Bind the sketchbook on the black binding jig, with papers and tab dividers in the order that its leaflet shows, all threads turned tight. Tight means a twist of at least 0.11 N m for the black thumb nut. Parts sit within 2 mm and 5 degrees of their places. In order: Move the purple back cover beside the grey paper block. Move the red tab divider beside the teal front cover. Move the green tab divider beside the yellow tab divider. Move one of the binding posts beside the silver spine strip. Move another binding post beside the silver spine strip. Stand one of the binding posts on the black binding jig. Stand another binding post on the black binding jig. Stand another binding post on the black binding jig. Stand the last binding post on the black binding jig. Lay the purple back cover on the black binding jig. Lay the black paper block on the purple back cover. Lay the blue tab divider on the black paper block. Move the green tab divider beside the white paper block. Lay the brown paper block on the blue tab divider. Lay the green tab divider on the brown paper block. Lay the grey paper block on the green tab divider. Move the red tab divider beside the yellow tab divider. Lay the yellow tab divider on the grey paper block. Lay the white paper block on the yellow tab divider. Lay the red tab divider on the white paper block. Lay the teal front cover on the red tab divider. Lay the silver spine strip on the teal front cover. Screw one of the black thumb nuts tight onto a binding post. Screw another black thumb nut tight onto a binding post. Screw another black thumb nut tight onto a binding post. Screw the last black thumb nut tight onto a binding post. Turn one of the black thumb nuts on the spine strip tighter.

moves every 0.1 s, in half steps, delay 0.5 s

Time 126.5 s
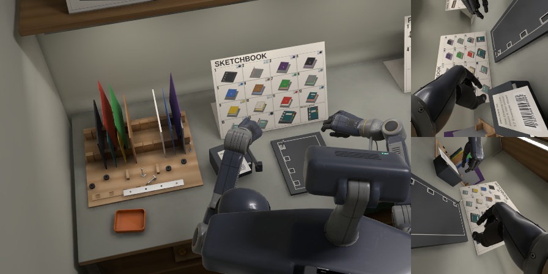C550 R595829523469583547415454525009t515530624i515564626m506544574r490540566l479539560e632807420 L514822510467584543425504435007t515469624i515437625m507457574r490460566l479461559e489825415

L402506478499488504500
L402506478499488504500
L402506478500486502500e482496487
L402506478500486502500
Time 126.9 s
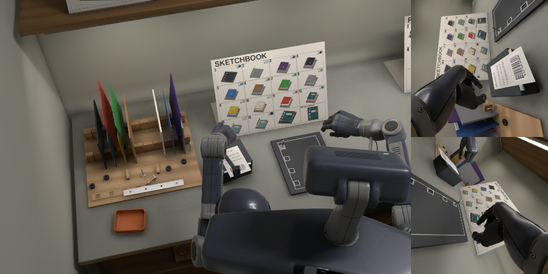C550 R595829523469583547415454524009t515530624i515564626m506544574r490540566l479539560e632807420 L492822506462584539432503427007t515469624i515437625m507457574r490460566l479461559e488826409

L402506478500486502500
L404506479502486502500
L404504479501486504500
L413510486500488502500
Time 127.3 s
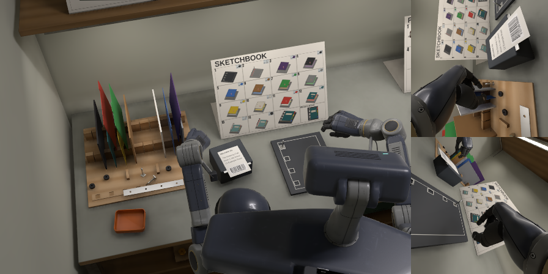C550 R595829523469583547415454525009t515530624i515564626m506544574r490540566l479539560e632807420 L470824501457583535439501421007t515469624i515437625m507457574r490460566l479461559e486826405

L427520499500492502500
L446522510
L466518511
L483512507
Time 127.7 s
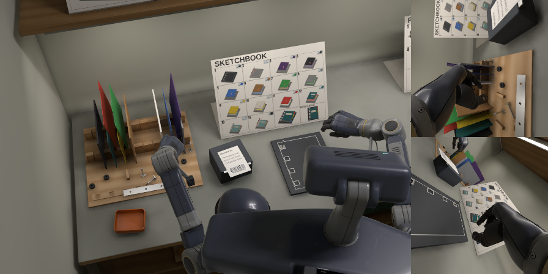C550 R595829523469583547415454525009t515530624i515564626m506544574r490540566l479539560e632807420 L448825497452582530448501415007t515469624i515437625m507457574r490460566l479461559e482825404

hold
L500498498
hold
hold
